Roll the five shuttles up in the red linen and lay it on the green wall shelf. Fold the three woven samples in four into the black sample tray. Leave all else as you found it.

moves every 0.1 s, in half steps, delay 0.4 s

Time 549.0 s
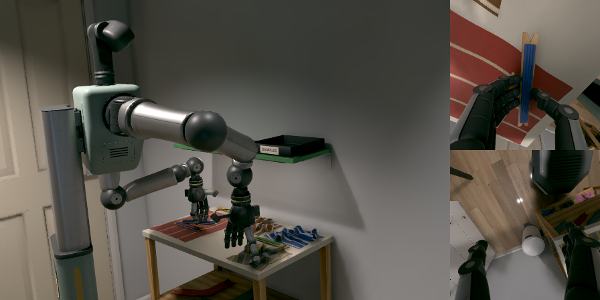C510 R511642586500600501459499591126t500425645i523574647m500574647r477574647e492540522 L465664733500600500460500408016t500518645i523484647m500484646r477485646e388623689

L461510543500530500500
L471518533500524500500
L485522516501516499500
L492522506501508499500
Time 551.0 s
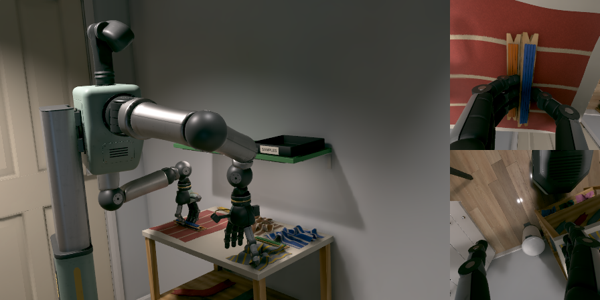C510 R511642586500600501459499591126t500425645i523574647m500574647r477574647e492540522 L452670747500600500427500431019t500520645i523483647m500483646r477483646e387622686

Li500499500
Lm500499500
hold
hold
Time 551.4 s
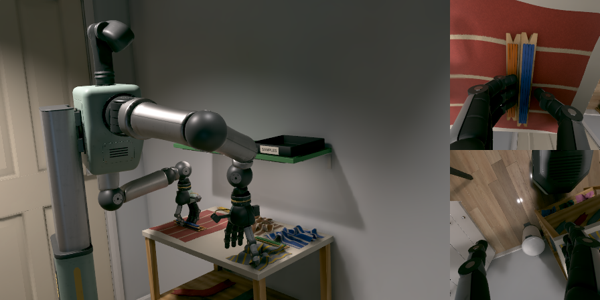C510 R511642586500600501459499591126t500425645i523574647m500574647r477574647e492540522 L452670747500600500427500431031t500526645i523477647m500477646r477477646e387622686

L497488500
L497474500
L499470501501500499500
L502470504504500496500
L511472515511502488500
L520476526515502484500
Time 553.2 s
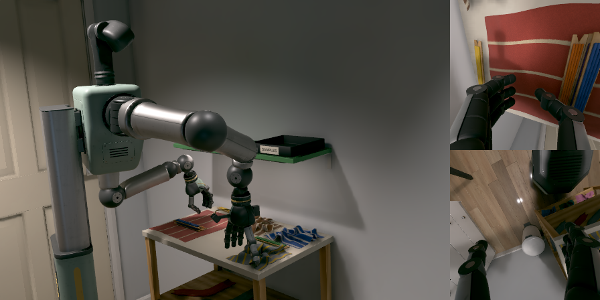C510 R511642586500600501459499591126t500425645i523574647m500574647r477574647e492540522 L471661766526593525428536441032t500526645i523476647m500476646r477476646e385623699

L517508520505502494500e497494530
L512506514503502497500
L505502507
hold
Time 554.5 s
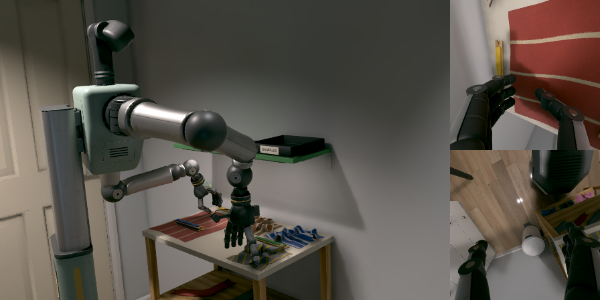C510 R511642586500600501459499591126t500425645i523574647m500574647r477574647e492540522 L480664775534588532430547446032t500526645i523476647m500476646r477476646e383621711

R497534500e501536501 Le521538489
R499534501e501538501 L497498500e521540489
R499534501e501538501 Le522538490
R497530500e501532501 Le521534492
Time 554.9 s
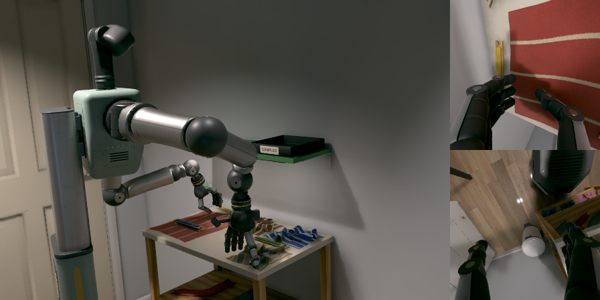C510 R511647587500600501459499591126t500425645i523574647m500574647r477574647e492547522 L480664775534588532430547446032t500526645i523476647m500476646r477476646e386628709

R497526500e501528501 Le518528495
R497520500e501522501 Le514522496
R497512500e501514501 L499500501
R497504500
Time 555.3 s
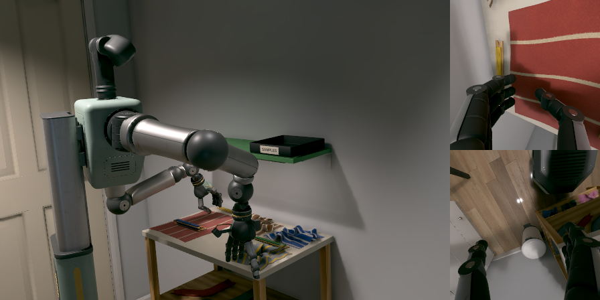C510 R511656587500600501459499591126t500425645i523574647m500574647r477574647e492555522 L480664775534588532430547446032t500526645i523476647m500476646r477476646e390636706

hold
L497500500
hold
hold
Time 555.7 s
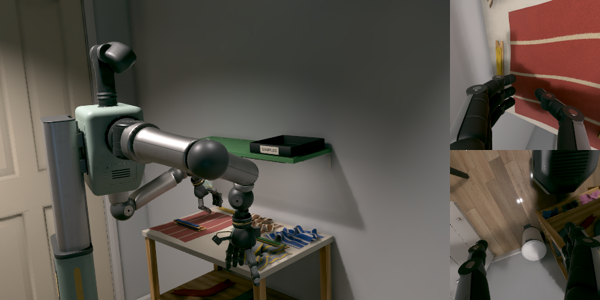C510 R511660586500600501459499591126t500425645i523574647m500574647r477574647e492558522 L480664775534588532430547446032t500526645i523476647m500476646r477476646e393639705

Lt500495500i500497500m500496500r500496500
Lt500493499i500494501m500494501r500494501
Lt500493499m500494501r500494501
Lt500493499i500494501m500494501r500494501
Lt500493499i500494501m500494501r500494501
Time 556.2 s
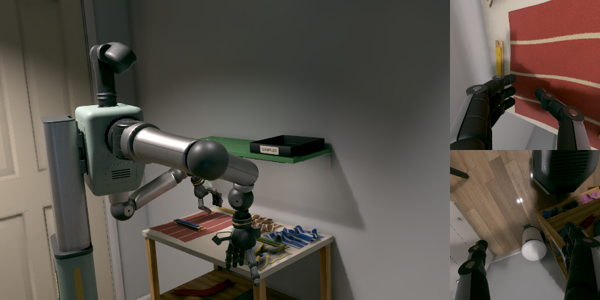C510 R511660586500600501459499591126t500425645i523574647m500574647r477574647e492558522 L480664775534588532430547446032t500526645i523476647m500476646r477476646e392639705

Lt500493499i500494501m500494501r500494501
Lt500493499i500494501m500494501r500494501
Lt500493498i500494500m500494500r500494500
Lt500493498i500494500m500494500r500494500
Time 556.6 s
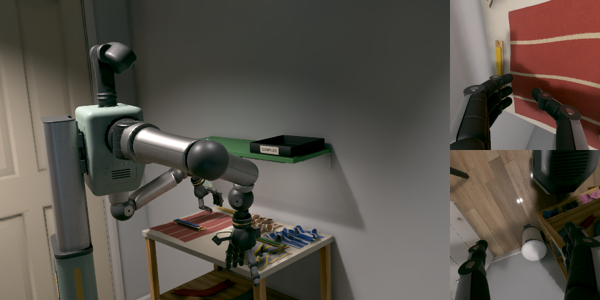C510 R511660586500600501459499591126t500425645i523574647m500574647r477574647e492558522 L480664775534588532430547446032t500518644i523469648m500469647r477469648e392639705

Lt500494498i500494500m500494500r500494500
Lt500494498i500494500m500494500r500494500
Lt500494498i500494500m500494500r500494500
Lt500494499i500495500m500494500r500494500
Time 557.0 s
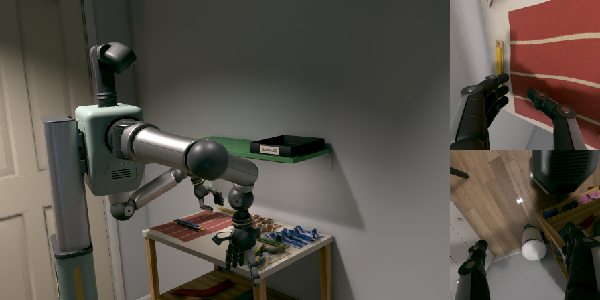C510 R511660586500600501459499591126t500425645i523574647m500574647r477574647e492558522 L480664775534588532430547446031t500511643i523462649m500462648r477462648e392639705

L502498504499500501500t500495499i500495500m500494500r500494500
L508500510497502503500i500496499m500495499r500495499
L512502514494502503500i500496499m500496499r500496499
L514502515493500505500i500496499m500496499r500496499
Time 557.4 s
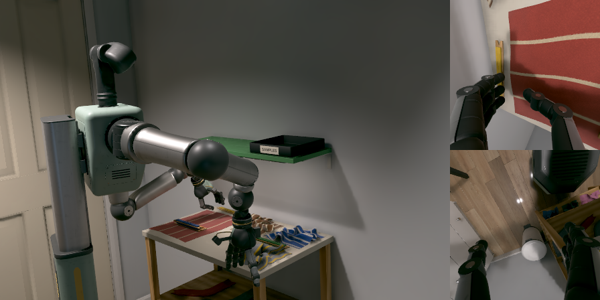C510 R511660586500600501459499591126t500425645i523574647m500574647r477574647e492558522 L480664775534588532430547446032t500504641i523455649m500455648r477455648e392639705

L515502516492500506500i500496499m500495499r500496499
L515504519490500508500i500496499m500495499r500496499
L516506518490502508500i500496499
L516508518492502506500i500496500
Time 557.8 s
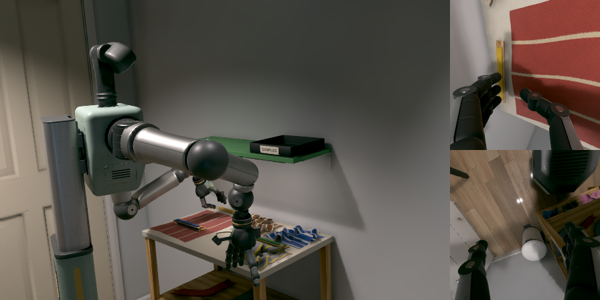C510 R511660586500600501459499591126t500425645i523574647m500574647r477574647e492558522 L482665777533590529429544445034t500500640i523451648m500449648r477449648e399638706

L515508516492500506500i500498500r500499500
L514508515492500509500r500499500
L512510514492502509500i500500499
L511512512492502509500
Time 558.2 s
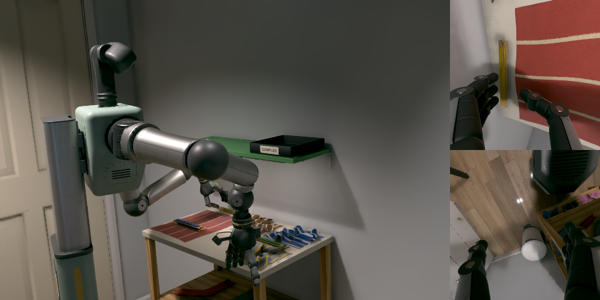C510 R511660586500600501459499591126t500425645i523574647m500574647r477574647e492558522 L486666781528593523426536443038t500500640i523446647m500445647r477445647e408636710

L509512511493500507500
L506510508496500507500
L503508506497500506500
L502506504497500503500
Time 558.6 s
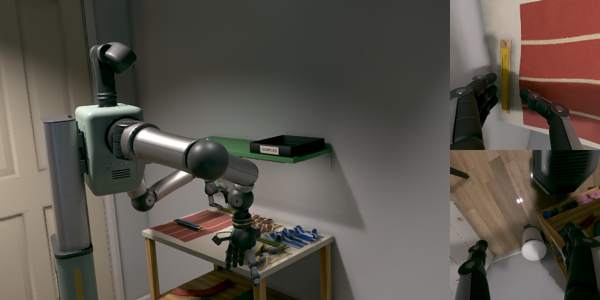C510 R511660586500600501459499591126t500425645i523574647m500574647r477574647e492558522 L489669784522596516424527441038t500500640i523445647m500444647r477445647e414633716

hold
hold
hold
L500500503499500501500
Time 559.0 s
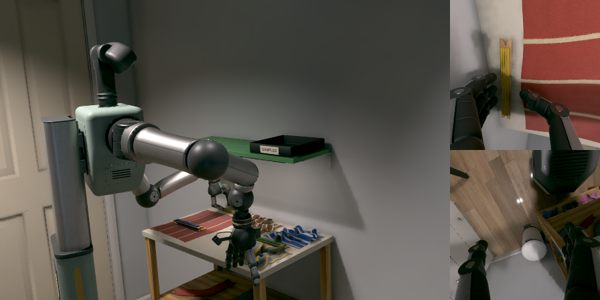C510 R511660586500600501459499591126t500425645i523574647m500574647r477574647e492558522 L491671786517598513422521440038t500500640i523445646m500444647r477444647e416631719

L503500506
L503500508497500503500
L503502508497500503500
L505502507497500503500
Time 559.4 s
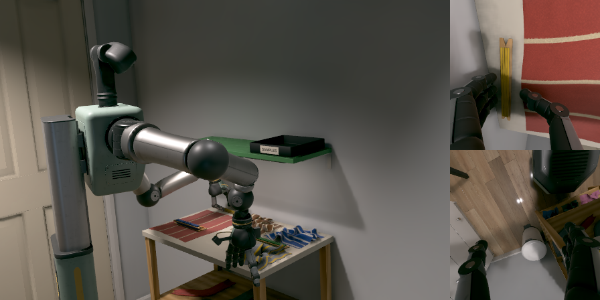C510 R511660586500600501459499591126t500425645i523574647m500574647r477574647e492558522 L491671786516598512422520440038t500500640i523445646m500444647r477444647e417630720

L502504504496500504500
L500508503r500497499
L501510501r500495499
L501510501
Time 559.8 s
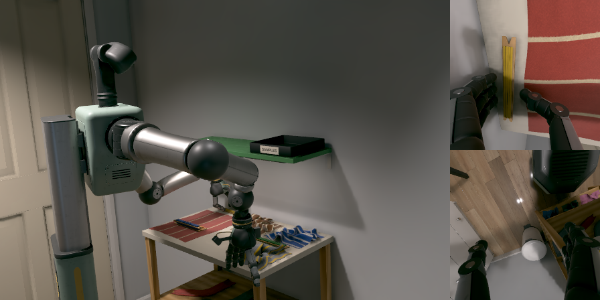C510 R511660586500600501459499591126t500425645i523574647m500574647r477574647e492558522 L492672788514598511422517440038t500500640i523445646m500444647r477446647e419629722

L500510503r500494499
L500508503
L500506503
hold
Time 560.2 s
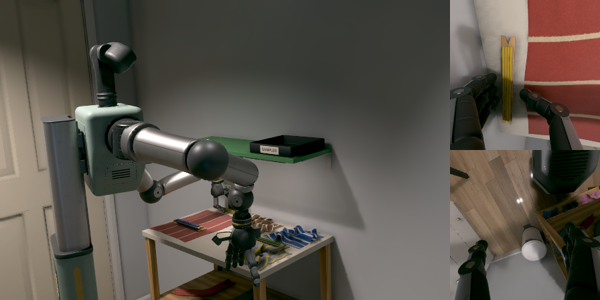C510 R511660586500600501459499591126t500425645i523574647m500574647r477574647e492558522 L492674787512599510422516440038t500500640i523445646m500444647r477447647e419628723

hold
hold
Li500506501m500506501r500499500
hold
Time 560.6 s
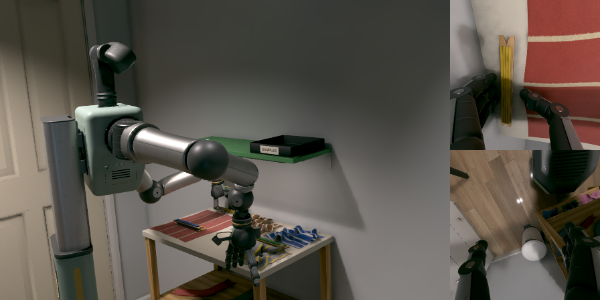C510 R511660586500600501459499591126t500425645i523574647m500574647r477574647e492558522 L492675788513599510422516440038t500500640i523445646m500444647r477447647e419628723

Li500506501m500506501
Li500506500m500506500r500497499
Li500506500m500506500r500497499
Li500506500m500506500
Li500506500m500506500
Li500506500m500506500
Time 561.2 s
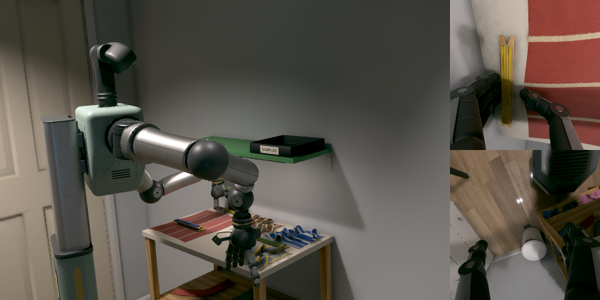C510 R511660586500600501459499591126t500425645i523574647m500574647r477574647e492558522 L493675788513599510422516440032t500500640i523451647m500451648r477449647e419628723

Li500506500m500506500
Li500506500m500506500
Li500505500m500506500
Li500505500m500506500
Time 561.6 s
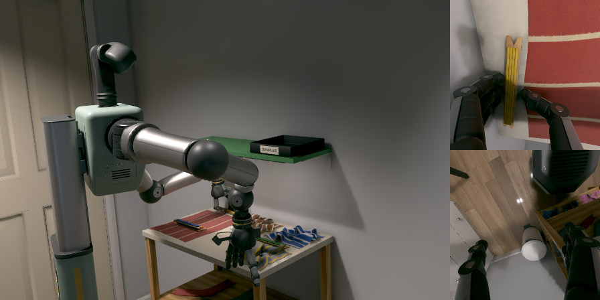C510 R511660586500600501459499591126t500425645i523574647m500574647r477574647e492558522 L493675788512599510422516440025t500500640i523458647m500458647r477450647e419628723

Li500505500m500506500
Li500505500m500506499
Lt500501500i500505499m500506499r500506500
Lt500501501i500506499
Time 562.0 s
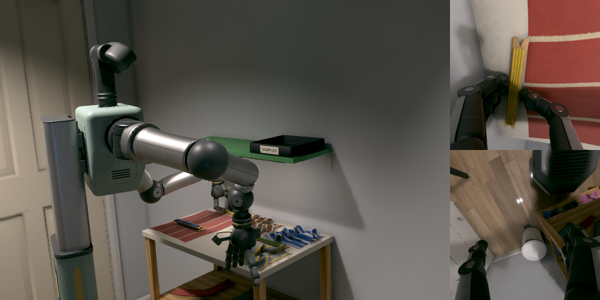C510 R511660586500600501459499591126t500425645i523574647m500574647r477574647e492558522 L493675788512599510422516440019t500500640i523465647m500464648r477449647e419628723

Lr500504500
Lt500500501r500502500
Lt500499501
Lt500498500
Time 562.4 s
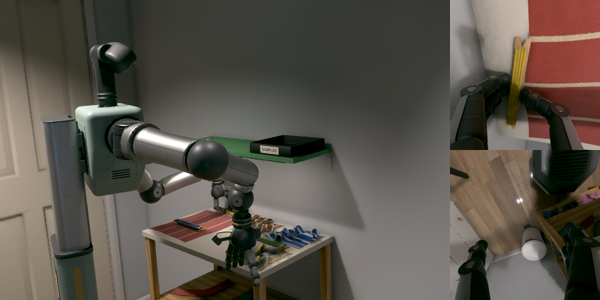C510 R511660586500600501459499591126t500425645i523574647m500574647r477574647e492558522 L493675788512599510422516440018t500501641i523468647m500466647r477453647e419628724

Lt500497499
hold
hold
hold
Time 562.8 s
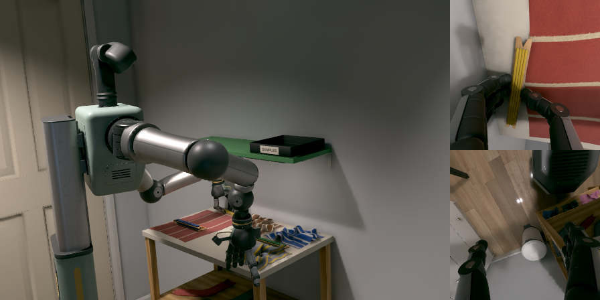C510 R511660586500600501459499591126t500425645i523574647m500574647r477574647e492558522 L493675788512599509422516440018t500502642i523469647m500467647r477455647e419628724

L497498500
L497492500
L497488500
L497486500t500499498
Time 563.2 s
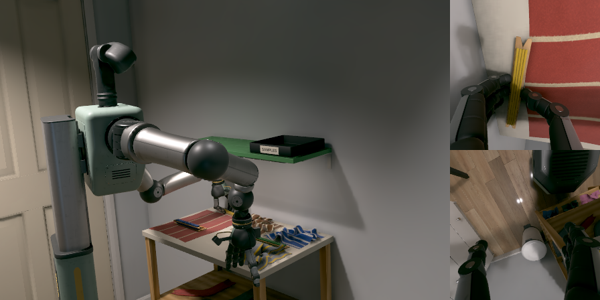C510 R511660586500600501459499591126t500425645i523574647m500574647r477574647e492558522 L493675788512599509422516440017t500501641i523469647m500467647r477455647e419628724

L497482497t500498498
L494482495t500498497
L490484491m500504500
L482488487t500497498
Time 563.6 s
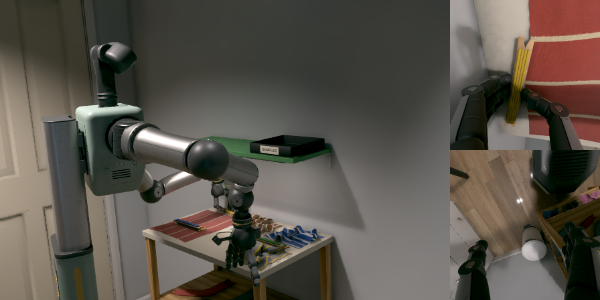C510 R511660587500600501459499591126t500425645i523574647m500574647r477574647e492558522 L493673788512599509422515440017t500502641i523470647m500467647r477455647e420628723

L478490483t500496499m500504499
L473492479
L475494477t500500501
L479496481t500501501
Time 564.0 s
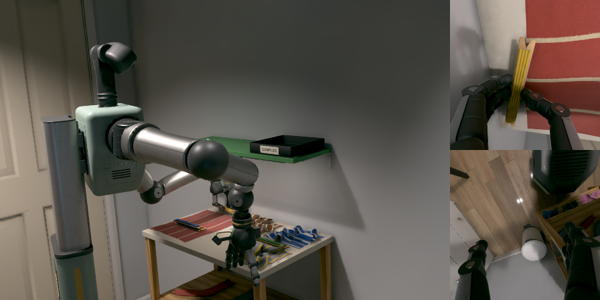C510 R511660586500600501459499591126t500425645i523574647m500574647r477574647e492558522 L491670786512599509422516440016t500501640i523471647m500468647r477455647e419629721

L487498491
hold
hold
hold
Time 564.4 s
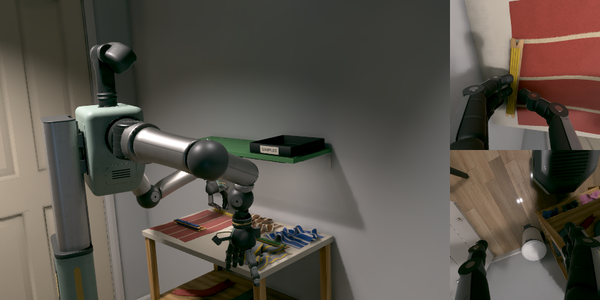C510 R511660586500600501459499591126t500425645i523574647m500574647r477574647e492558522 L486668781512599510422516440010t500499640i523472646m500471646r477455647e417632715

L500498503t500517504i500505500m500506500r500522499
L503496506497502503500t500526505i500504500m500505500r500521499
L508496510496502504500
L511496512495502506500r500507500
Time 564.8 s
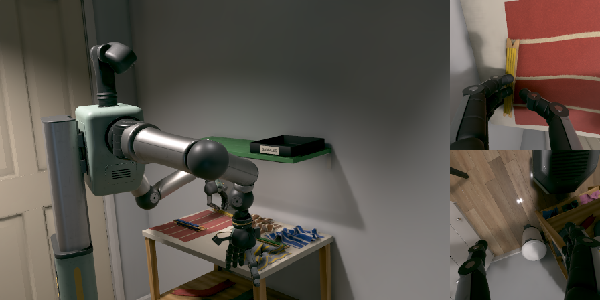C510 R511660587500600501459499591126t500425645i523574647m500574647r477574647e492558522 L485668781512599509422515440011t500499640i523472646m500471646r477455647e416632715

L511496512496504507500
L509496514496504507500
L509498514495504506500
L509496511495504506500
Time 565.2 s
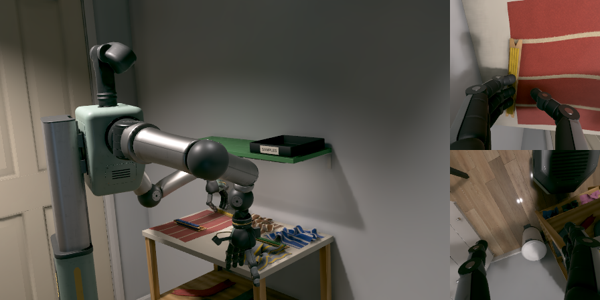C510 R511660586500600501459499591126t500425645i523574647m500574647r477574647e492558522 L487668783509599506420511440029t500522645i523476646m500476646r477475646e420630718

L508498510496504507500
L508500510496502507500
L506504508497502503500
L505508507499502501500
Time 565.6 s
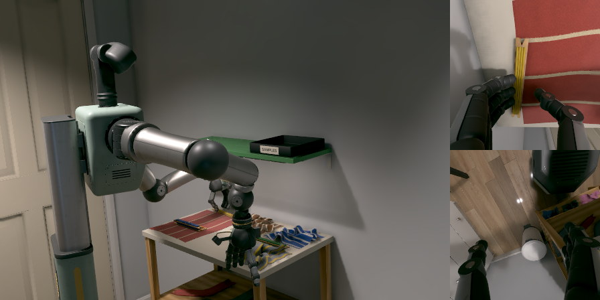C510 R511660586500600501459499591126t500425645i523574647m500574647r477574647e492558522 L490668785504600503418505443031t500525645i523476646m500476646r477476647e424626723

L503508506
L500506503
hold
hold
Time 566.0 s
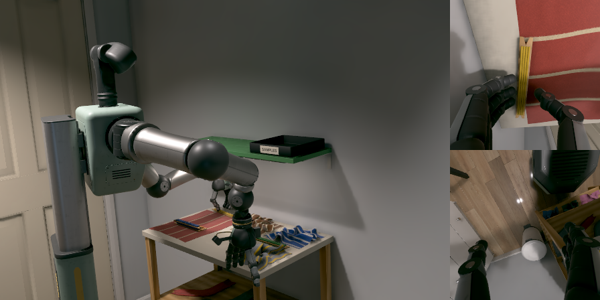C510 R511660587500600501459499591126t500425645i523574647m500574647r477574647e492558522 L492669787500600500417500444032t500525645i523476646m500476646r477476647e426623727

hold
hold
L500502500
L500504500
